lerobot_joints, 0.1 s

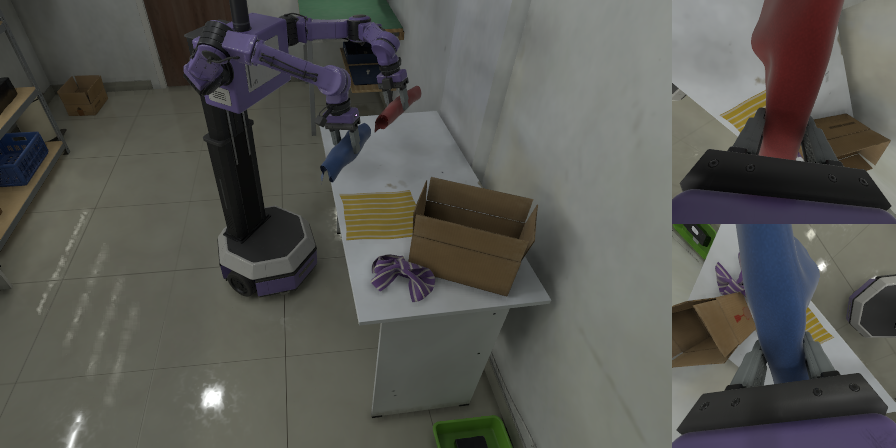R joints 138 23 29 79 119 70 90, 624 -239 358, 21 2 -98, -97 -8 -21, 50. L joints 94 28 97 79 45 106 106, 631 111 338, 31 -1 -95, 95 -3 31, 50. Torso joints 798. Base. Camera 1183 -1239 1102, -38 63 -68, 86 51 -1
{"right_j1.pos": 137.6, "right_j2.pos": 23.5, "right_j3.pos": 28.6, "right_j4.pos": 79.2, "right_j5.pos": 118.7, "right_j6.pos": 70.5, "right_j7.pos": 89.9, "right_grip.pos": 53, "left_j1.pos": 93.7, "left_j2.pos": 27.7, "left_j3.pos": 96.7, "left_j4.pos": 79.2, "left_j5.pos": 44.8, "left_j6.pos": 105.6, "left_j7.pos": 105.6, "left_grip.pos": 53, "t1.pos": 798.1, "forward.pos": 0.0, "left.pos": 0.0, "turn_left.pos": 0.0}

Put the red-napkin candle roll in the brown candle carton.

{"right_j1.pos": 137.8, "right_j2.pos": 23.6, "right_j3.pos": 28.5, "right_j4.pos": 79.5, "right_j5.pos": 118.7, "right_j6.pos": 70.4, "right_j7.pos": 89.9, "right_grip.pos": 42, "left_j1.pos": 93.8, "left_j2.pos": 27.8, "left_j3.pos": 96.7, "left_j4.pos": 79.4, "left_j5.pos": 44.8, "left_j6.pos": 105.7, "left_j7.pos": 105.7, "left_grip.pos": 42, "t1.pos": 798.3, "forward.pos": 0.0, "left.pos": 0.0, "turn_left.pos": -0.6}
